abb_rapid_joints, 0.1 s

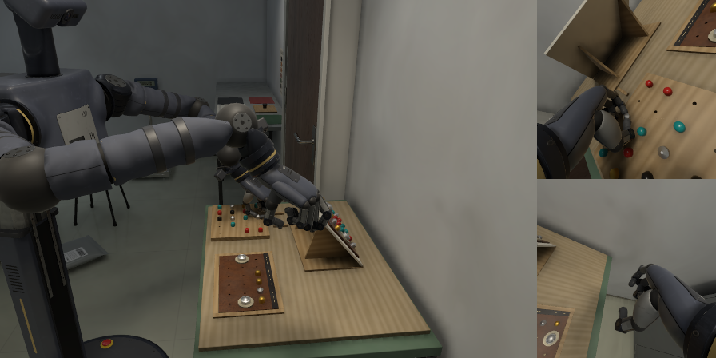R joints 92 37 -82 75 -114 70 -140, 701 -220 254, 0 0 -100, 100 0 0, 28, tips 16 17 107, 16 77 108, 6 43 74, -10 40 66, -21 39 59. L joints 59 58 -83 111 35 -55 60, 526 230 20, 0 0 -100, -99 15 0, 2, tips 18 -34 106, 19 -58 108, 7 -44 70, -10 -40 62, -21 -39 56. Torso joints 736. Base. Camera 782 -857 625, -19 90 -39, 98 21 1
T_ROB_R: MoveAbsJ [92.4,37.3,-82.5,75.4,-113.6,70.3,-139.8], vmax, fine, tool0;
T_ROB_R: g_MoveTo 28.1;
T_ROB_R: Set_thumb [15.9,16.9,106.8];
T_ROB_R: Set_index [16.0,76.7,107.8];
T_ROB_R: Set_middle [6.4,43.3,74.1];
T_ROB_R: Set_ring [-9.9,39.9,65.9];
T_ROB_R: Set_little [-21.1,38.7,59.2];
T_ROB_L: MoveAbsJ [58.9,58.1,-83.2,111.2,35.2,-54.7,59.6], vmax, fine, tool0;
T_ROB_L: g_MoveTo 2.1;
T_ROB_L: Set_thumb [17.6,-33.9,105.6];
T_ROB_L: Set_index [18.7,-58.0,107.8];
T_ROB_L: Set_middle [6.5,-44.0,70.3];
T_ROB_L: Set_ring [-9.7,-40.4,62.0];
T_ROB_L: Set_little [-20.9,-39.2,55.9];
Set_torso [735.8];
Set_base [0.0,0.0,0.0];

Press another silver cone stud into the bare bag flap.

T_ROB_R: g_MoveTo 28.4;
T_ROB_R: Set_thumb [15.9,16.6,106.0];
T_ROB_R: Set_index [16.0,77.0,107.8];
T_ROB_R: Set_middle [6.4,43.3,74.2];
T_ROB_R: Set_ring [-9.9,39.9,66.1];
T_ROB_R: Set_little [-20.7,39.0,58.3];
T_ROB_L: MoveAbsJ [59.3,58.3,-83.0,111.7,35.8,-55.3,59.4], vmax, fine, tool0;
T_ROB_L: g_MoveTo 0.0;
T_ROB_L: Set_thumb [18.6,-41.2,102.1];
T_ROB_L: Set_index [20.4,-49.0,103.3];
T_ROB_L: Set_middle [6.5,-44.0,67.3];
T_ROB_L: Set_ring [-9.7,-40.5,59.3];
T_ROB_L: Set_little [-20.1,-39.7,54.7];
Set_base [0.1,0.0,0.0];
